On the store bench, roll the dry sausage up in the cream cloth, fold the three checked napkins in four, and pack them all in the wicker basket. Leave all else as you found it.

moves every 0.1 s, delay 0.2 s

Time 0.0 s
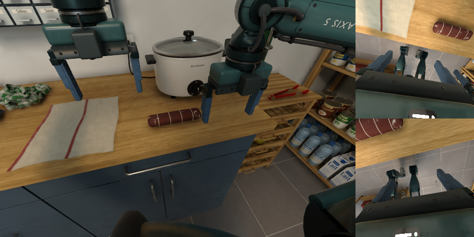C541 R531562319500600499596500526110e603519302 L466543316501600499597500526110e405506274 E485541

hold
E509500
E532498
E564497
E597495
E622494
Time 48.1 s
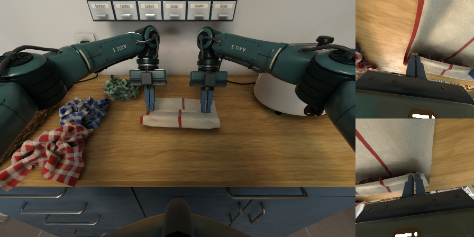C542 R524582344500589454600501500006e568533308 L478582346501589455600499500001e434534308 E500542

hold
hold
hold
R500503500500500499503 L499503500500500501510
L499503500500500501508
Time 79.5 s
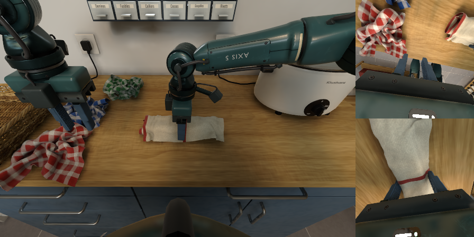C542 R504588329500600500495500400066e571514303 L447560307500600500600500500036e380516271 E500542

hold
R500500500500500500497
hold
R500500500500500500497
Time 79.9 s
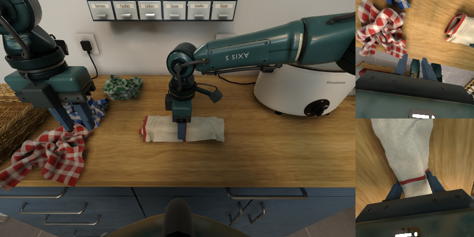C542 R504588329500600500495500400060e571514303 L447560307500600500600500500036e380516271 E500542

hold
R500500500500500500497
hold
R500500500500500500497
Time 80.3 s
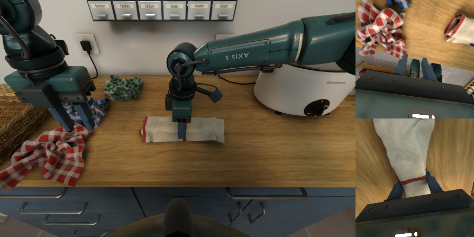C542 R504588329500600500495500400054e571514303 L447560307500600500600500500036e380516271 E500542

hold
R500500500500500500497
hold
hold
R501497499
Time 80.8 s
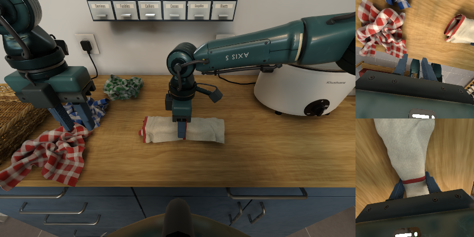C542 R504588330500600500495500400049e571514303 L447560307500600500600500500036e380516271 E500542

R502492499
R503489500
R503487500
R505487499
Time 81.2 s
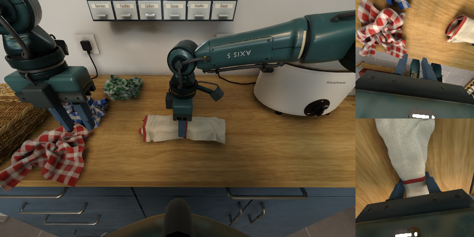C542 R504585329500600500495500400049e572513302 L447560307500600500600500500036e380516271 E500542

R509488499
R518491498
R527495497
R535497496500499500500
